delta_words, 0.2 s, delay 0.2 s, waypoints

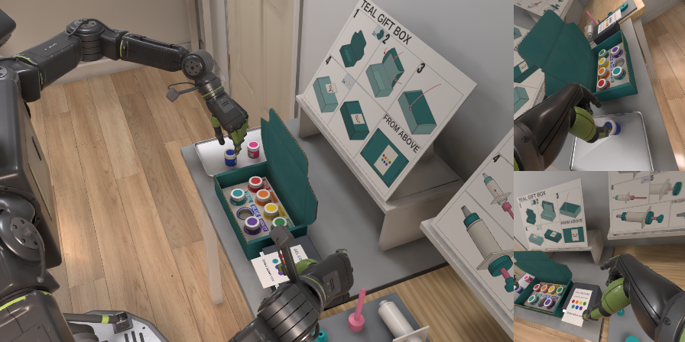R 90 725 546, -22 67 71, 96 1 29, 64, tips 15 -6 124, 16 101 125, 6 44 74, -10 40 66, -21 39 59. L -80 866 1024, 4 100 3, -71 1 70, 25, tips 15 -19 125, 15 -74 125, 6 -44 74, -10 -40 66, -21 -38 59. Base. Camera 951, -1 68 73, 100 1 0

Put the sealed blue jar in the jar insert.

R right 0 tipaway 0 open 1t500499500i500500500m500500500r500500499l500500500 L left 4 down 20 away 18 tipnear 1 ccw 2 tipleft 2 open 1t500501500i500500500m500500499r500499500l501500500 B500500500
